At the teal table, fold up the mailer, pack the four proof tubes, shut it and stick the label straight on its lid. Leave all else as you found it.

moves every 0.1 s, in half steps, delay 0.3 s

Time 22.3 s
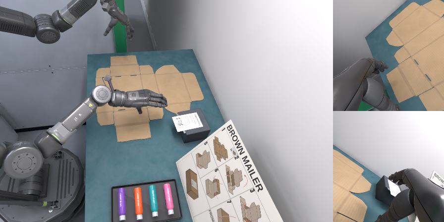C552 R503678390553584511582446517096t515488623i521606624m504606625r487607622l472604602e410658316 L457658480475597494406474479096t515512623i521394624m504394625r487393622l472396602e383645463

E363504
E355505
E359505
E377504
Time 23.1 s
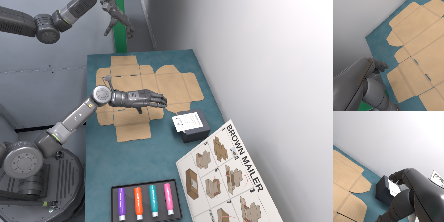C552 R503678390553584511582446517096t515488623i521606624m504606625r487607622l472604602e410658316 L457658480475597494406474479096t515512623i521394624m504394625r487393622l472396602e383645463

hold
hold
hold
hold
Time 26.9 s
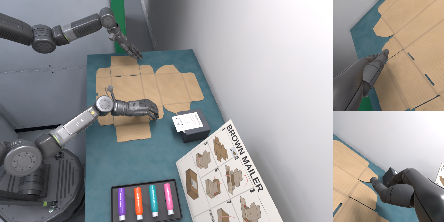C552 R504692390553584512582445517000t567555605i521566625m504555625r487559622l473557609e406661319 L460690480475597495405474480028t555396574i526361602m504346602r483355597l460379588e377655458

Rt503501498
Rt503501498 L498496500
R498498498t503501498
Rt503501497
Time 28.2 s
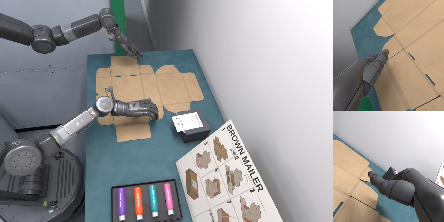C552 R503694390553584511582446517000t580560595i521566625m504555625r487559622l474557609e406662320 L460692480475597495405475480028t555396574i526360602m504346602r483355597l461380589e376656458

hold
R498512498m501498502 Li501497496
Rm501496501 L500506498
Rm501494500 Li501497495m500502502
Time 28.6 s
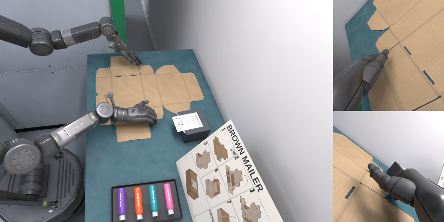C552 R502702390554583512582445517000t589566581i521566625m504555625r487559622l474559609e404663322 L459701480476597495405475480028t555396574i526360601m504345601r483355597l461379588e374659457

R491512496m501494500 L491504496i501496495
R475510494m501494499 L475500492i501496494m500503503
R453510490m500493497 L453498490i501497495m501503504
R432510485 L434498485i501497495
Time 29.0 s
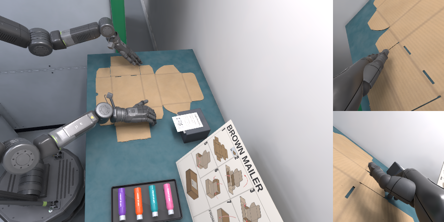C552 R502702390554583511581444517000t590566580i521566625m504555626r487559622l474559609e404663322 L459701480477597495405476480029t555396574i526359600m504345600r483355597l461379588e374659457

R418508480m499491495e460532450 L420498482i500497496m501504505
R413508478e458530450 L413500478i500498498
R415508479e457526455 L415500479
R415508479e452526459 L414500481i500498497m500505505
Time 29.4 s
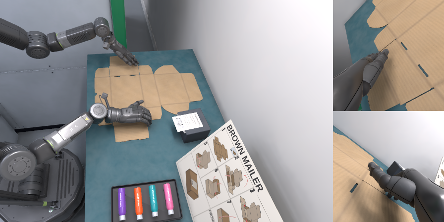C552 R495702389554583512581444517000t590566580i521566625m504558628r487559622l474559609e399668317 L452701478476597496405476480030t555396574i527357598m505344599r483355597l461379588e366664458

R418508480m501493496e453522461 L418500482i500499498
R422508481m501492496e456520466 L420502480i500501500m499505505
R428508482m500492496e459516470 L430502482i500502502
R440508485m500493496e464512476 L439500486m500505506
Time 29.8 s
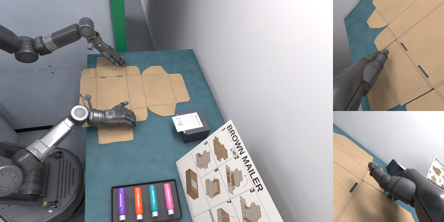C552 R478702385554583512581444517000t590566580i521566625m503556626r487559622l474559609e391673307 L435701475476597496405476480031t555396574i527355596m505346601r483355597l461379588e351672457

R457508488e477508485 L459500491
Rm501493496 L479502493
L493502496
hold
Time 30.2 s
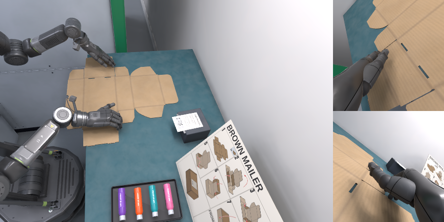C552 R465702382554583512581444517000t590566580i521566625m503554625r487559622l474559609e383676301 L421701472477597496405476480030t555396574i527357597m504346601r483355597l461379588e339676456

hold
R491464496 L500478490m500506506
R487422495503502505500 L504456480
R493406492514506511500 L505456466500500498500m500503503
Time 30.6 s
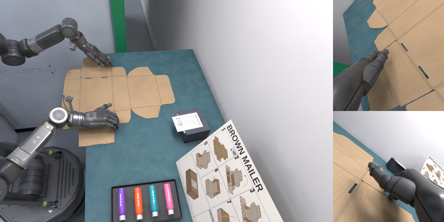C552 R462702382554583512581445517000t590566580i521566625m503553623r487559622l474559609e381677300 L419701471476597495405476480030t555396574i527357597m504346601r483355597l461379588e337676456

R502426490524510522500e518492502 L502474455502500492500m500497497
R508446490534514530500e517494506 L498496444503500488500m500495495
R511458488542516534500e512496511 L499506442503500484500
R513464489545518537500e507500514 L498514436502500484500
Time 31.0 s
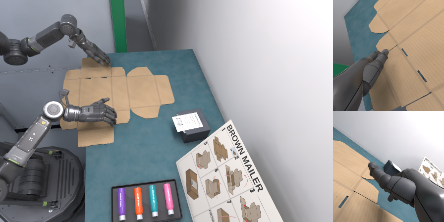C552 R461691381551585514584447514000t590566580i521566625m504547621r487559622l474559609e383676299 L420695468476597495405476480027t555396574i527357597m504351607r483355597l461379588e339676456

R513466487545518539500e507498516 L497512438503500484500
R513466487545518539500e506498518 L496514436503500484500
R513466489545518539500e506500518 L497514438504502482500
R511468488545518537500e506500520 L497514438504502482500l500501500
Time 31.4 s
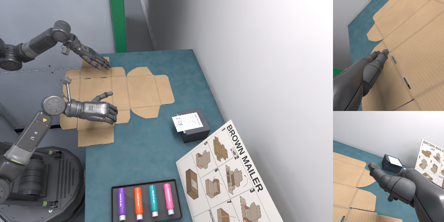C552 R462682380534588533594467493000t590566580i521566625m504547621r487559622l474559609e385675301 L420696457486599497403486480029t555396574i527357597m504347602r483355597l461379588e334680450

R511470488545520537500 L497514438503500484500e460504485
R511470488543518536500e513494507 L496514438502500484500e459502489
R513472489543518538500e519490496 L497514440502500484500l499496495e461502481
R513472489543518538500e516492502 L497514438503502484500e465502484
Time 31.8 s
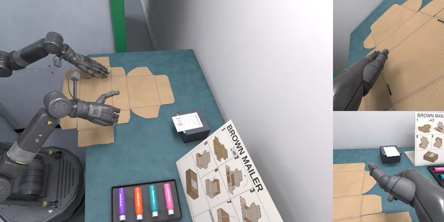C552 R464675378516581557597499475000t590566580i521566625m504547621r487559622l474559609e386675304 L420699444498600500402498480029t555396574i527357597m504347602r483355597l461379588e326683441

R511470488545518539500e513494499 L497514438504502482500e468500489
R508472490545518537500e512494494 L495516439504500482500e468500487
R510472490543518536500e508496502 L497516440502500482500e474498490
R518476494538516533500e510494508 L500518447504500482500e475498490
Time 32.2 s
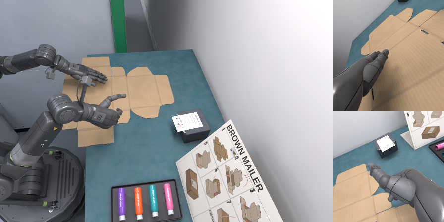C552 R466669377506562578589533467000t590566580i521566625m504547621r487559622l474559609e389674306 L420702432509600502402509480029t555396574i527357597m504347602r483355597l461380589e319683438

R529482500532514530500e520486500 L499524457504500482500e474496496
R547492509520508523500e536478504 L504530474503500478500e472494504
R564500514509504516500e548468513 L507538489504500474500e467494501
R573506520502502511500e559458509 L509542498506500473500e466496488
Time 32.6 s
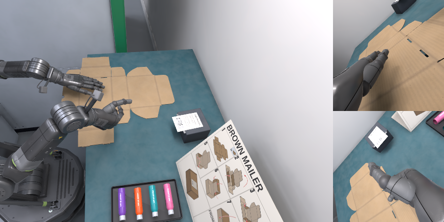C552 R468662376504537593572563472000t590566580i521566625m504547621r487559622l474559609e391673306 L420705420521598505404522481029t555396574i527357597m504347602r483355597l461379588e313683436

R575508521498502508500e559454509 L508542502506500473500e471496483
R568512515e548460515 L509534504507500469500e476496480
R556514515498500500500e533472520 L511526505506500464500e478498470
R538518513499500494500e516484510 L512514503506500464500e484500464
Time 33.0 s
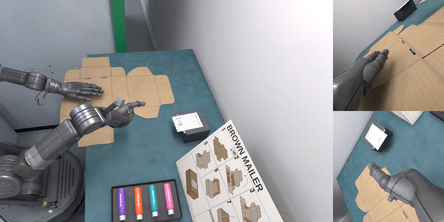C552 R478662378503528596563574476000t590566580i521566625m504547621r487559622l474559609e400667307 L421711416535593507408536481029t555396574i527357597m504347602r483355597l461379588e307682435

R526516512500500490500e509490498 L512508501507502467500e494500472
R522518511503502488500e504494493 L512506503507500467500t499500500e511502507
R524518512503502486500 L516508503508500463500e531504544
R526522514503500486500 L520506504510500457500t499499500
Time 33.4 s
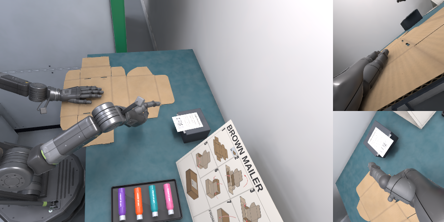C552 R492665382503529596562575476000t590566580i521566625m504547621r487559622l474559609e407660310 L425717417557581512421558483029t555396574i527357597m504347602r483355597l461379588e303681430

R527522516501500486500 L521504505510500455500
R524520513503500488500e505496507 L520504504509500461500
R515512505e504496499 L513504505505500477500t501501500l500499497
R506504499e503498497 Lt502501501l500499497
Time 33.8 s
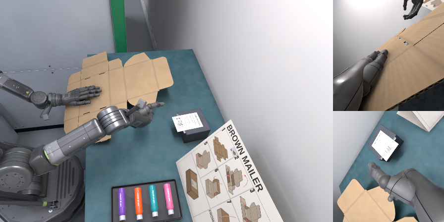C552 R497669384505527596568569477000t590566580i521566625m504547621r487559622l474559609e408660310 L428718418575564515437577488029t553395574i527357597m504347602r483355597l461379587e307682436

Re500500498 Ll500499497
Ll500499497
R502500502 Ll500499497
R496500526e505494503 Ll500499496
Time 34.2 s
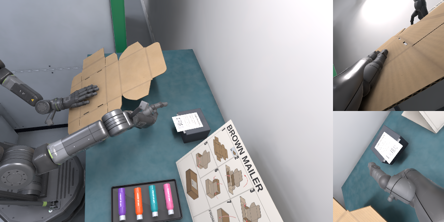C552 R500671386507525597572566478000t590566580i521566625m504547621r487559622l474559609e409659311 L430717418586548517453588491029t554395574i527357597m504346601r483355597l460378586e315682440

R490500555e509490514
R487498575e507492532 Ll500499497
R485500579e505494544 L503504505t502501501m500501501r500501501l500501501
R486498564 L499504504500498510500l500501502
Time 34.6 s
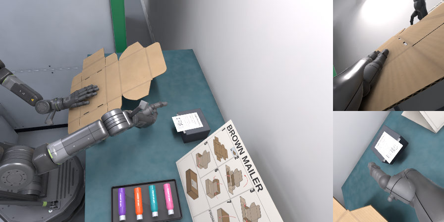C552 R499671387507525597572566478000t590566580i521566625m504547621r487559622l474559609e409659311 L430717418586548517453588490029t555396574i527356596m504346601r483355597l460377585e315682440

R487494540 L495506505497498522500r499501501l500502503
R488492518500502498500 L489506504494498536500t503501501l500501502
R487490505501500496500e498504489 L485506503494498544500t501501501i499500501l500500501
R488490499e500502482 L485502503492498543500t502501501m500502502e457498445
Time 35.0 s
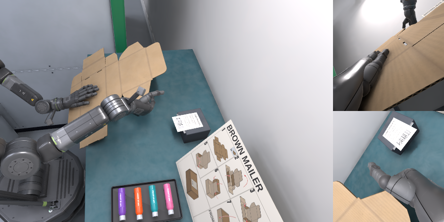C552 R497671400507525597572566478000t590566580i521566625m504547621r487559622l474559609e410657318 L430718417586549516452587490030t556396574i527356596m504346601r483355597l460377584e314682440

R490490498500500498500e502500480 L487498503493500539500t498500501i499502502r500502502e474498468
R490492500500500498500e500502482 L491496502494500538500t499500501i499503504m500503504e497500512
R488490499501500496500e500502482 L489494502490498543500i500503503r499503503e520500548
R486488499e499502479 L485494501489498551500t497499500r499503504
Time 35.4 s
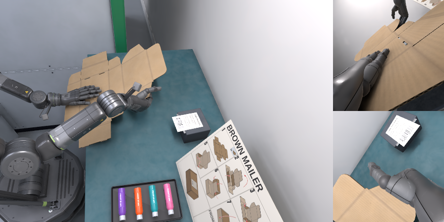C552 R494669404507525597573565478000t590566580i521566625m503549622r487559622l474559609e410658317 L426718417569571514430570486032t557396574i527355595m505345600r482354596l460377585e304681431

R480486496501500496500 L484496498490500553500t498499500i499505505m499504505
R471482493501500494500 L484500498491502547500t500500499i499505506
R445472488502500492500 L486504499495502534500
R423462485501500494500l504499500 L490508500496500520500i500500499
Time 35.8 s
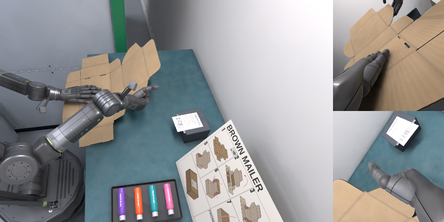C552 R491668403508524597574563478000t590566580i521566625m503550623r487559622l474559609e409659314 L423716417549587510415550482031t556396575i527356597m505345600r483355597l460378586e306681437

R405464483500498502500l504497499 L492514498498500510500m500502503
R400474482497498512500l504494498e471520465 L496518499499500504500m500503503r500502502
R400490482495500521500l504493498e474516470 L498522502500500498500i500505504m500503503r500502502
R403508483495500530500l504492497e475516476 L500524502501500496500i501502501
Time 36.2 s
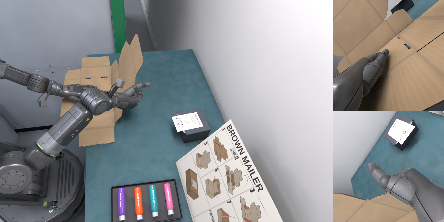C552 R481662401510523597577560478000t590566580i521566625m504549622r487559622l475560609e404663308 L421715416532595506407533482030t555396574i526356597m504345601r482355597l460378586e311681443

R409530484493498541500 L500526502501500496500i501502500m500505505r500503503
R426546490491498549500l504496498 L500524502503500497500m500506506
R457558507490498543500l504501499
R488562526493498531500l503506501 Li501502500
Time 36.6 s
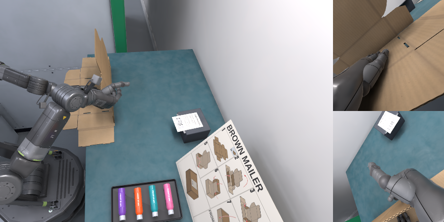C552 R461660397507527596569569476000t590566580i521566625m504547621r487559622l475556609e398667302 L421717416538592507409538482031t556396574i526356597m504345600r482354596l460378586e309681441

R514558548l502510502 L498514502t500500501i501503501r501504504
R525548563499500504500l502511502e516492540 Li501502502m501506507
R525540571l502508501e524484538 Lr501504505
R519532570l502502500e528480533 Li501502503r501504505
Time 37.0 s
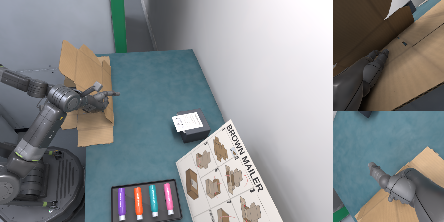C552 R451671398498532595548584473000t590566580i521566625m504547621r487559622l475555608e396669304 L422718416542590509411543483030t555396573i526356594m504346600r482354596l460377585e308681439

R510528566l503497499e518486539 Lt499501501i501502503m501507508
R502526554e506494538 Li501502504r501505505
R490524535500502502500e495504523 Lt500501502
R479524512499502506500 Lr501505505
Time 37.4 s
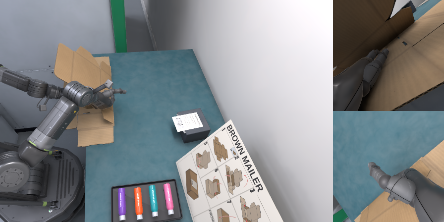C552 R455679411496533594546584472000t590566580i521566625m504547621r487559622l474565610e401667312 L422718416542590509411543483030t556396574i527356594m504345600r482354596l460377585e307681439

R473524500498502508500 Li500503504m500507508r501505506l500499500
R471522500500500508500
R477518501 Lm500507508
Lt501500500i499503504m500507507
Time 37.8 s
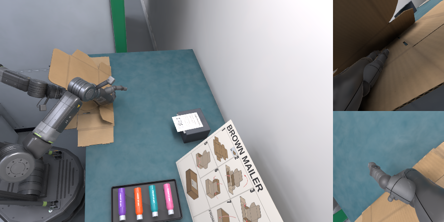C552 R453684418496534594544585472000t590566580i521566625m504547621r487559622l475562609e401666317 L422718416543590508412544483030t556396575i528356596m504346601r482355597l460377585e307681439

Lm500506506
Lt502501500i499502503r501504504
Lt499500500r501503504
R489516502 Lt500500499
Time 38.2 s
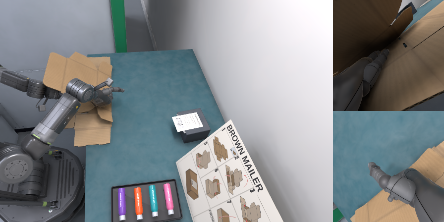C552 R450686418494534594543586471000t590566580i521566625m504547621r488559622l477561609e400667317 L422718416544590509412545483029t556396575i527357597m504347603r482356598l460377585e307681439

R487522501 Lt500500499r501503504
R487524501 Lt500499500r501502502
Lt502501500r501503503
Lt501500501r501504504
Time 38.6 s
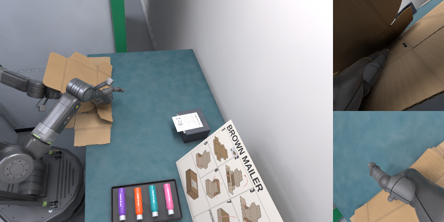C552 R450686418494535594543586471000t590566580i521566625m504547621r488559622l477561609e400667317 L422718416544589509412545483029t555396574i527356597m504347602r482355598l460377585e306681439

Lr501502502
Lr501502502
R491516504 Lt499500500m500505505
R491520504 Lr501502501
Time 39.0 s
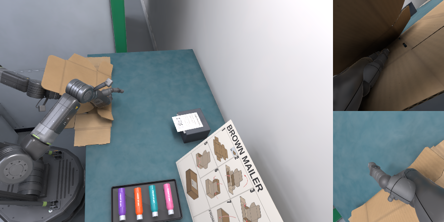C552 R450687417494535593543586471000t590566580i521566625m504547621r488559622l478559609e400667317 L422718416544589509412545483029t556396574i527357597m504347603r482356599l460377585e307681439

R489524504 Li499503502r501502501
Lt499499500r501502500
Lt501500500i500501501r501501499
Lt499500500i500502502m501504505r501501499
Rr500499500 Lt500500501i500502502r501502500
Rr499499500
